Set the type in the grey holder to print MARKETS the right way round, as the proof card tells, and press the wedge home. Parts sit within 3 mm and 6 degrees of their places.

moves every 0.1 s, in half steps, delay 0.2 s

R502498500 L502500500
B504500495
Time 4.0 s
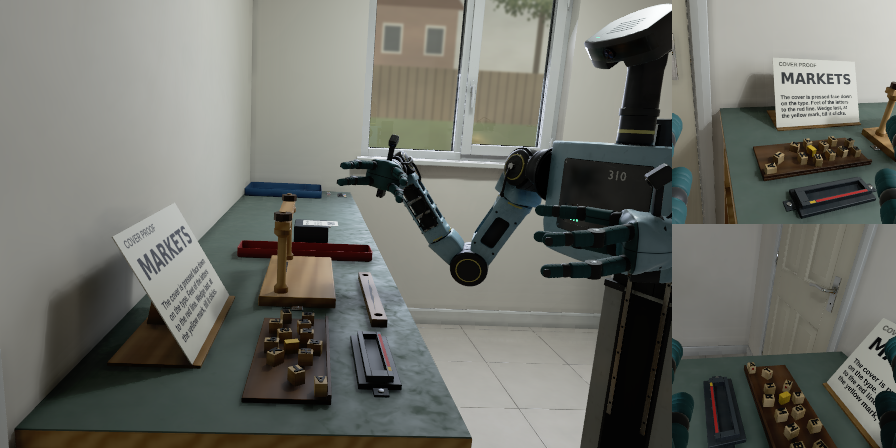C512 R520531520465507406407481533112t519434631i519566631m481566631r481434631e589585563 L567533405405507530529490595112t519566631i519434631m481434631r481566631e650590423

B514501482
B527501464
B539501448
B548500437
B552500431
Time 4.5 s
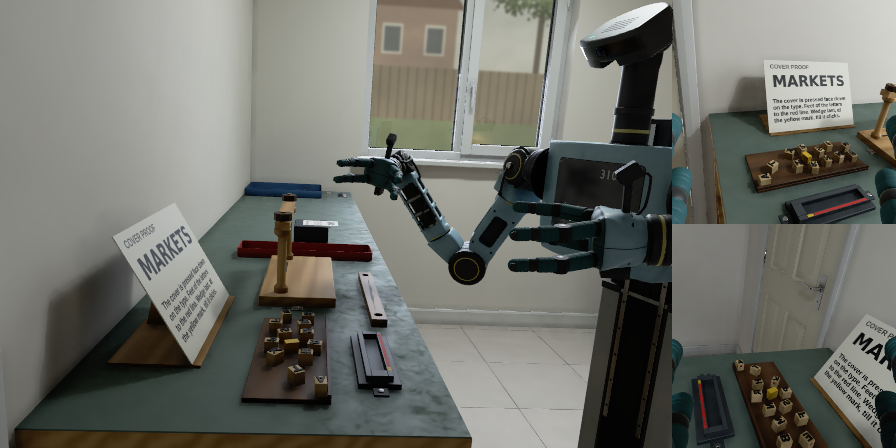C512 R515530528457507410411481541112t519434631i519566631m481566631r481434631e586585565 L551533409408507538537490592112t519566631i519434631m481434631r481566631e634590419

B552500431
B547501436
B539501448
R508498500 L508496500 B528501463
B514500482
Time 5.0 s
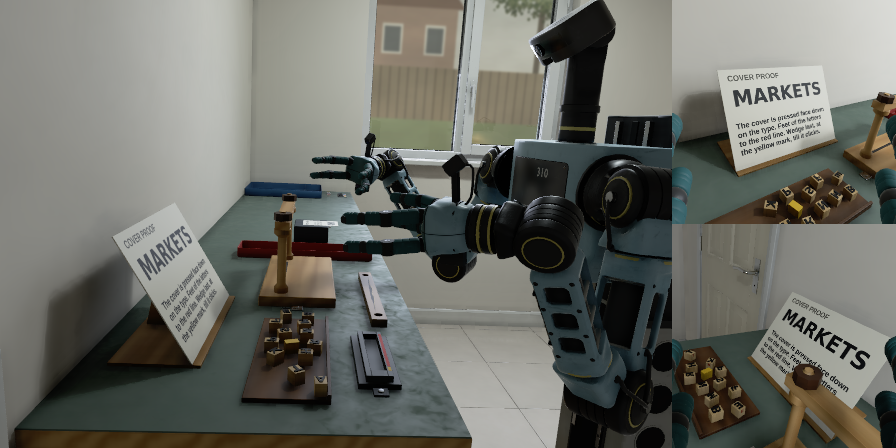C512 R501531550438507422422482560112t519434631i519566631m481566631r481434631e580585570 L509533426419507558557489581112t519566631i519434631m481434631r481566631e594590417

hold
hold
hold
hold
hold
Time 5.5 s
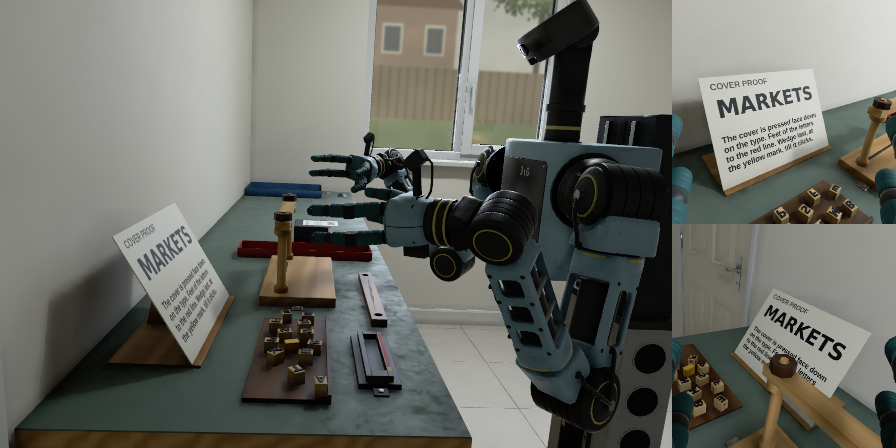C512 R501531554436507424424481562112t519434631i519566631m481566631r481434631e579585571 L505533429421507560560490580112t519566631i519434631m481434631r481566631e589590418

hold
hold
L500492500496506496500
L492488503489512491500
L484484506482520484500
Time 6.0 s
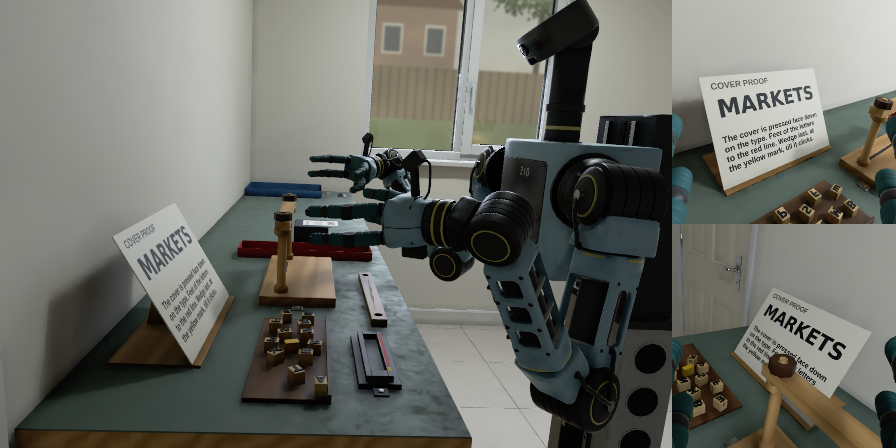C512 R500531554436507424424481562112t519434631i519566631m481566631r481434631e579585571 L504533429421508561560490579112t519566631i519434631m481434631r481566631e588590417

L481482508476526480500
L479482512472530477500
L477486516470532477500
L476488520468530477500
L474492527468530479500e429426437
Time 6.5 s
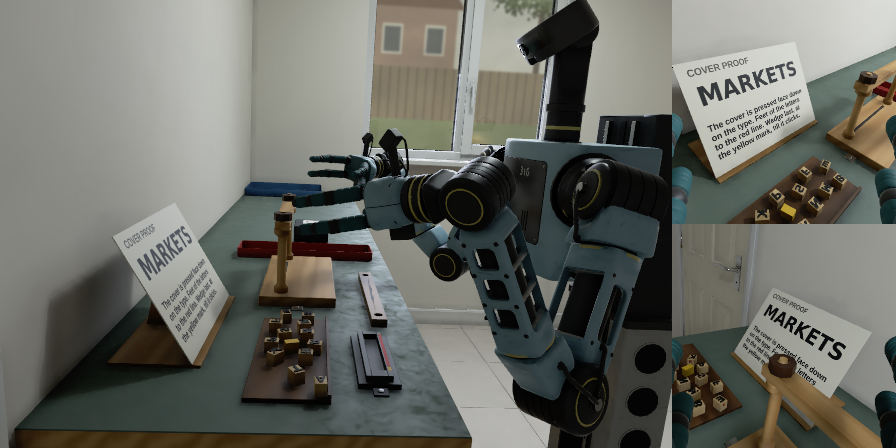C512 R500531553436507424424481562112t519434631i519566631m481566631r481434631e579585571 L501530431434527571572493569112t519566631i519434631m481434631r481566631e574581402

L473494533466528479500e436418438
L470498539464528481500e437416448
L465500550462526482500e436410458
L461502558460524482500e431406473
L457502573458520482500e426396485
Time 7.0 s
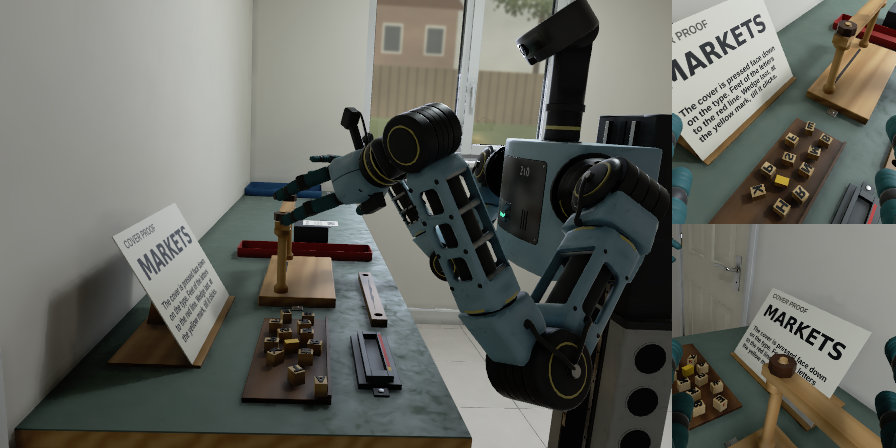C512 R500531553436507424424481562112t519434631i519566631m481566631r481434631e579585571 L495530438455552572583496555112t519566631i519434631m481434631r481566631e561566391

L454502581458518484500e424398505
L456500581465512487500e430406519
L463498572471508491500e442422526
L477498549e462446520
L489498527
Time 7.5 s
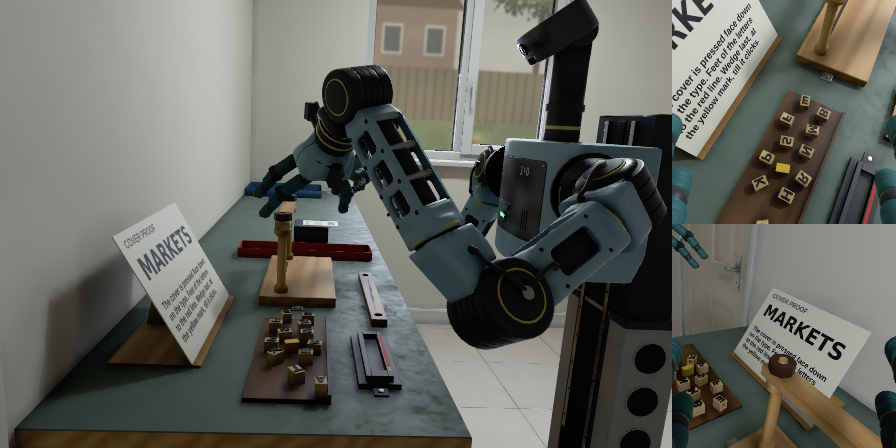C512 R500531554436507424424482563112t519434631i519566631m481566631r481434631e579585571 L486531452470574560589499545112t519566631i519434631m481434631r481566631e547547391

L497498512498500500500
hold
hold
hold
hold
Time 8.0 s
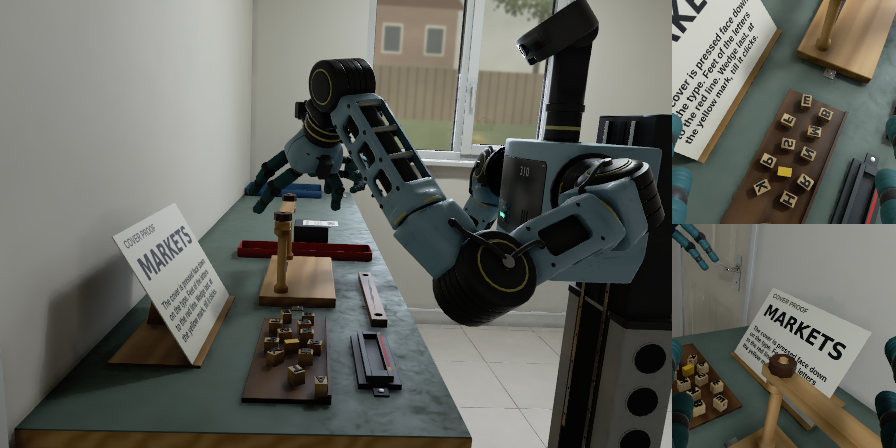C512 R500531554436507424424482562112t519434631i519566631m481566631r481434631e579585571 L485531456471576558589500545112t519566631i519434631m481434631r481566631e544543393

hold
hold
L504498498
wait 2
L505522512500502500500t500488500i500512500m500512500r500488500
L506546523502506502500
L508578539504508502500t500489500i500511500m500511500r500489500
L509596549506512503500t500489499i500510499m500511499r500489499
L510610557506512503500t500489500i500511500m500511500r500489500
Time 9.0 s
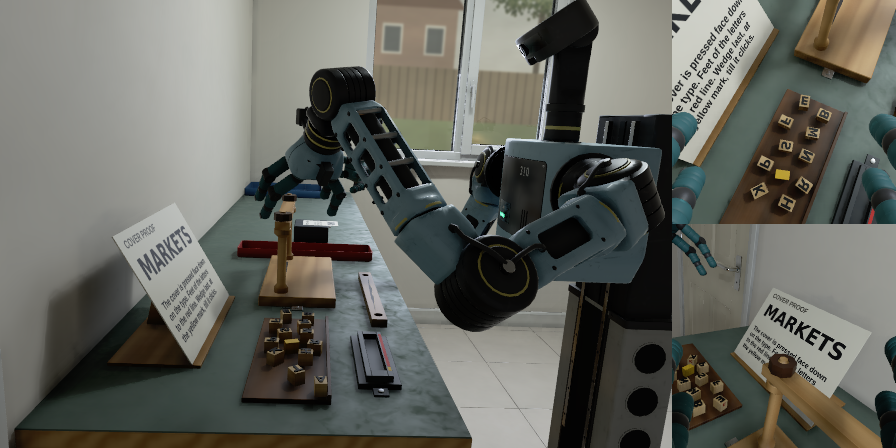C512 R500531554436507424424482562112t519434631i519566631m481566631r481434631e579585571 L485537459472576559590500543093t519554631i519445631m481445631r481555631e546547393

L510616561506514503500t500489500i500511500m500511500r500489500
L510620561506514503500t500488500i500512500m500512500r500488500e530566519
L510620561506514501500t500488500i500511500m500511500r500489500e530564523
L510618559508514503500t500488500i500511500m500511500r500489500
L509616555506512503500t500488500i500512500m500512500r500488500
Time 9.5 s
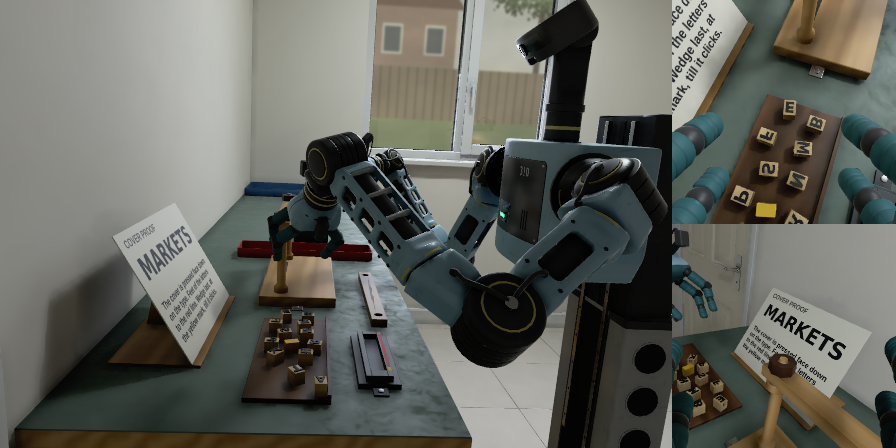C512 R500531554436507424424482562112t519434631i519566631m481566631r481434631e579585571 L487559470476573564594500535059t519536631i519461631m481461631r481539631e551559395

L509606549506510503500t500495500i500512500m500511500r500489500
L508592541504508502500t500496500i500505500m500505500r500495500
L507576531504506502500
L506562520t500494498i500507498m500507498r500493498
L505542512t500499500i500502500m500501500r500499500
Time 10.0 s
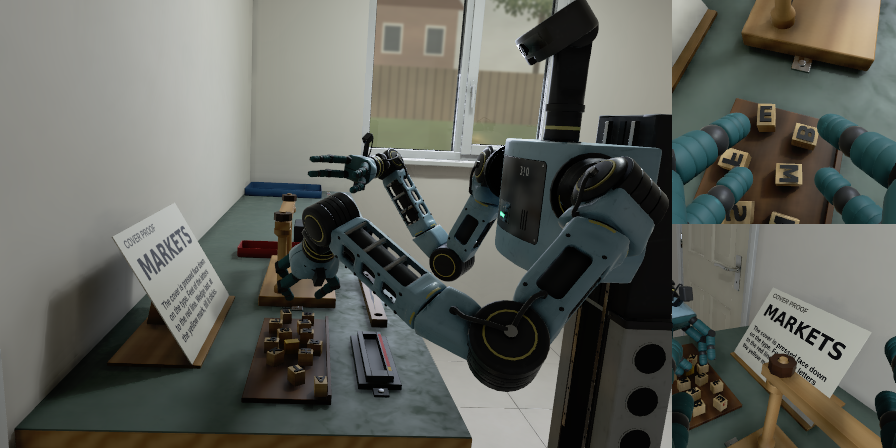C512 R500531554436507424424482562112t519434631i519566631m481566631r481434631e579585571 L488579480480570568596500528037t519526631i519473631m481473631r481527631e556567399

L504522504500502500500t500496499i500507498m500507498r500493498
Lt500502501i500499501m500500501r500500501
hold
Li500498501m500498501r500502501
hold
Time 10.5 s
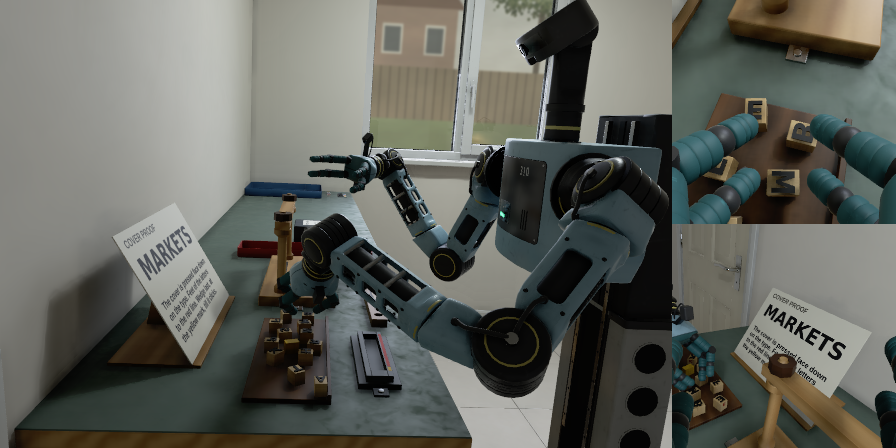C512 R500531554436507424424482562112t519434631i519566631m481566631r481434631e579585571 L488584482481570569596500527031t519524631i519476631m481477631r481523631e557569400

L502500500
L500510500
L500524502502498502500
L500532502
L500532502
L500522500
L502512500500500500500
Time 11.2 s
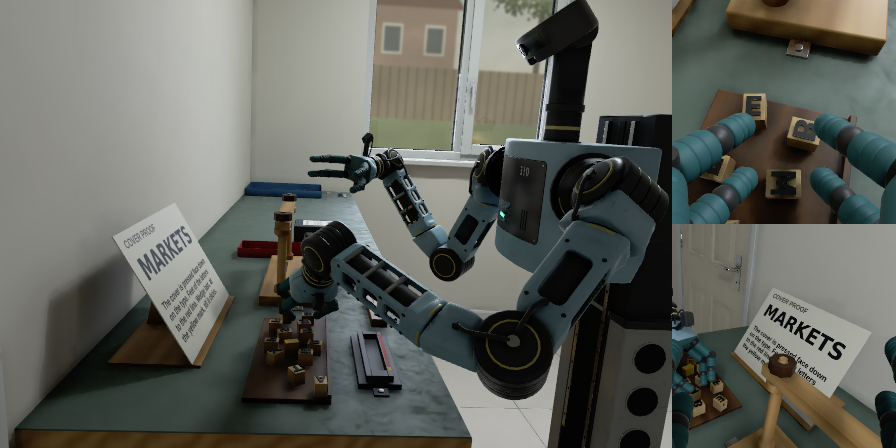C512 R500531554436507424424482562112t519434631i519566631m481566631r481434631e579585571 L488588482480569569596500527033t519525631i519476631m481476631r481524631e558570400

hold
Lt500495500i500506500m500506500r500494500
hold
L502498498t500494500i500506500r500494500
Lt500496499i500505499m500505499r500495499
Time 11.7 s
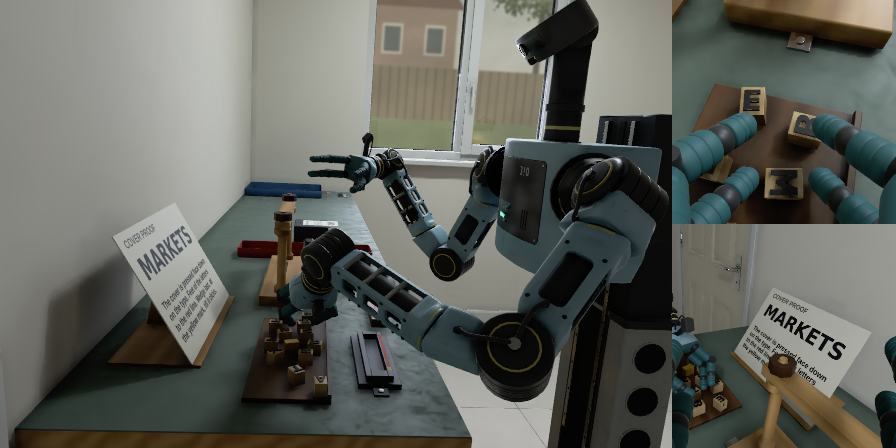C512 R500531554436507424424482562112t519434631i519566631m481566631r481434631e579585571 L488590482480569569596500527025t519521631i519479631m481479631r481521631e559571400

L502494498t500492498i500512496m500512496r500488496
L502478500t500499500i500501500m500502500r500499500e495500507
L502460500500498500500i500498501m500501500r500499500
L508446497500488500500t500503501
L512440495500476500500
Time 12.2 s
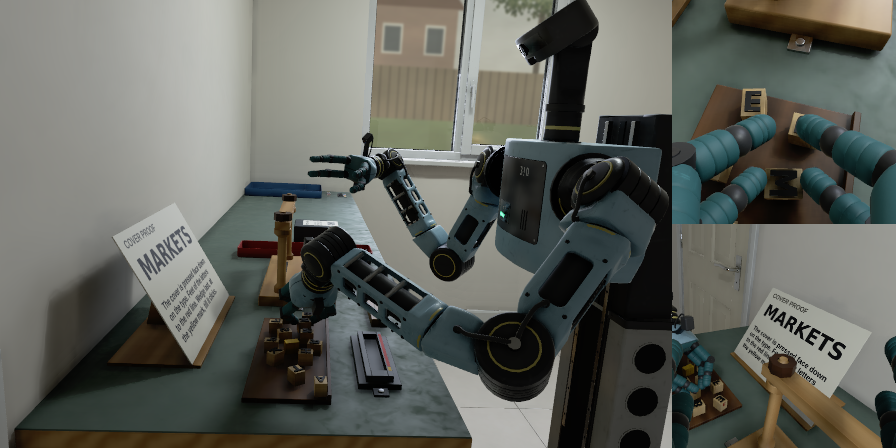C512 R500531554436507424424482562112t519434631i519566631m481566631r481434631e579585571 L488589482480569569596500527012t519515630i519487630m481481631r481519631e559571400

L518444494500464500500m500502499
L520454494502456500500i500499500m500503499r500498499
L522464494502452500500r500497499
L521470492502448500500
L521474492500448500500m500503499e515516507
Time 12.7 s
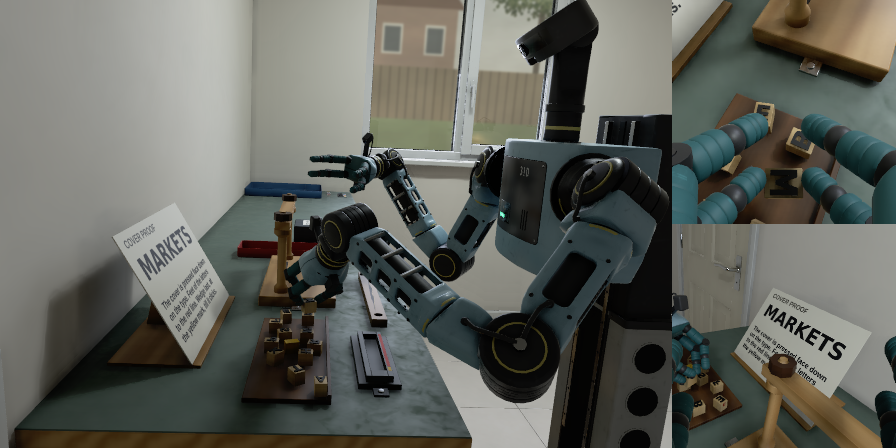C512 R500531554436507424424482562112t519434631i519566631m481566631r481434631e579585571 L490578481465569563588500548018t519517631i519483631m481481631r481519631e560571398

L522476494500448500500e512518515
L520480494500448500500m500504499r500496499e508518523
L520482494500446500500
L520484494500446500500
L520484494500446500500
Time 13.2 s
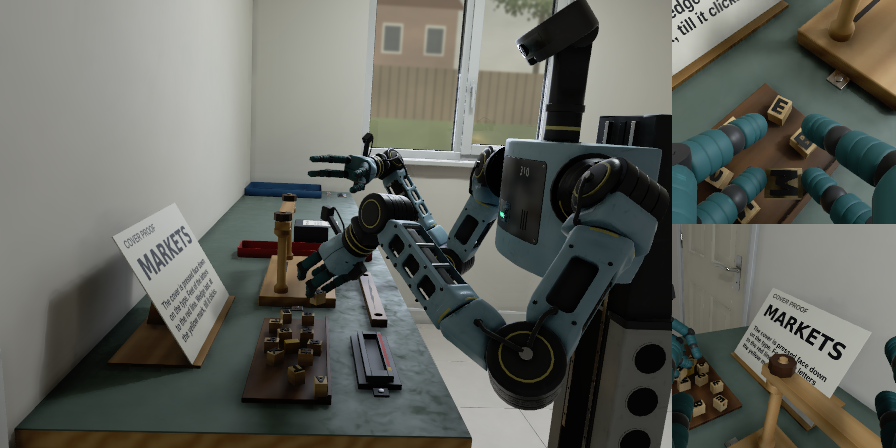C512 R500531554436507424424481562112t519434631i519566631m481566631r481434631e579585571 L493574479446569547566500576019t519517631i519483631m481482631r481519631e563574400

L519486492500448500500m500504499e484502526
L520488494500448500500r500495499e471486515
L520490494500448500500e452462499
L520490494500448500500m500505499e435440492
L519492492500446500500e429428493
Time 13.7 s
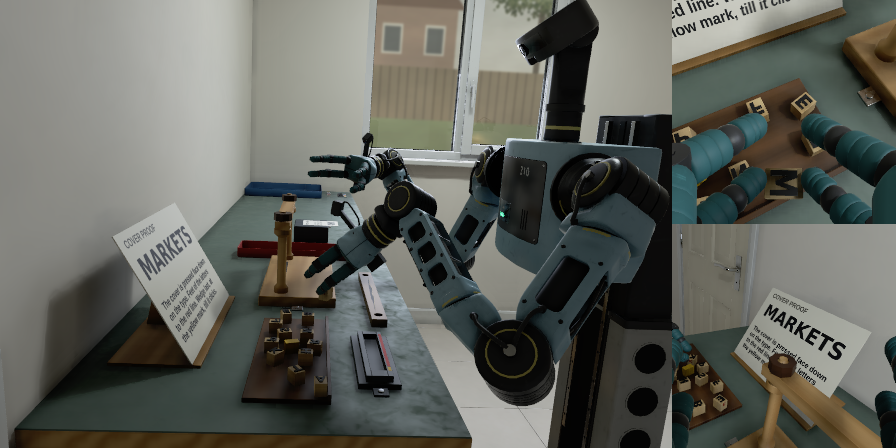C512 R500531554436507424424482562112t519434631i519566631m481566631r481434631e579585571 L497571478433569526535500594019t519517631i519483631m481482631r481518631e559573404

L519494490500446500500e430428505
L519494490500446500500r500495498e438436520
L519494490500446500500e445446532
L519496492500448500500e450448541
L520496496500448498500m500506499r500495498e437412534
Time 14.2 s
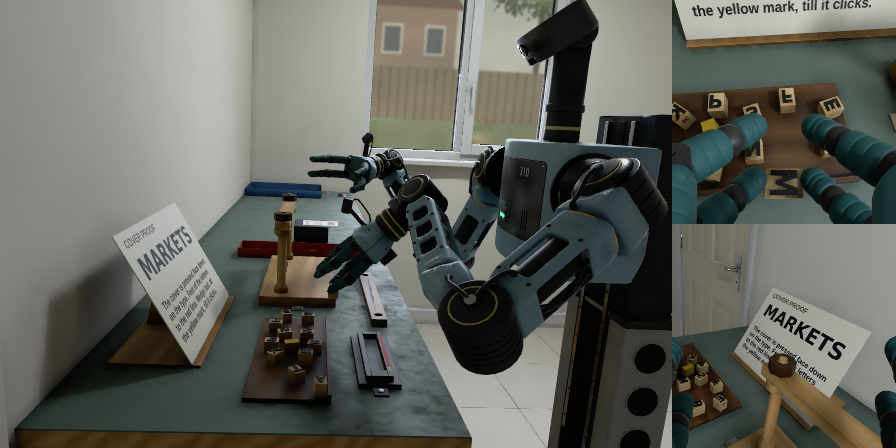C512 R500531554436507424424482562112t519434631i519566631m481566631r481434631e579585571 L500570476428569500500499600019t519517631i519483631m481482631r481518631e547561405

L520498496500448498500e429368531
L519498492500446498500m500506498r500494498e429334533
L519500488500446498500e446342539
L521500486500446498500e463360550
L521500486500446498500m500506498r500494499e475384557
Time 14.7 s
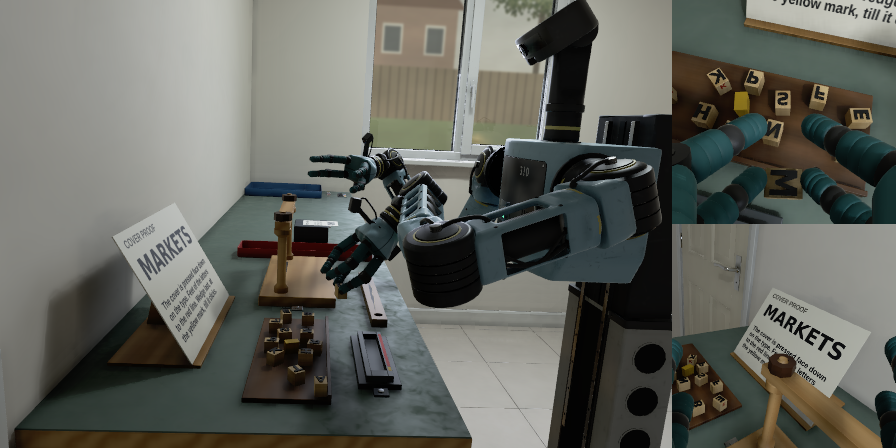C512 R500531554436507424424482562112t519434631i519566631m481566631r481434631e579585571 L503570475432569476466499594019t519517631i519483631m481482632r481518631e534538412

Re498500500 L521502488500446498500e486406558
L521502490502446498500e494424557
L521504492502446498500e497442557
L521506492502446500500r500493498e501452552
L521508492500446500500e503462550
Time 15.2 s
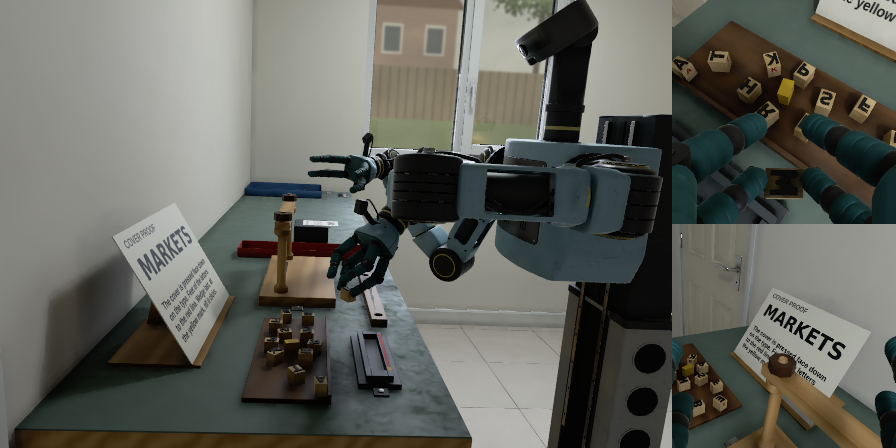C512 R500531554436507424424482562112t519434631i519566631m481566631r481434631e579585571 L507571472445569453435499576019t519517631i519483631m481482631r481518631e531519423

L521510492500446500500m500507498e503476548
R502498498 L523510494500446498500e504478540
L523512494502448498500e504480540
L523516494502448500500e506478540
L523518492500448500500m500507497e508474537
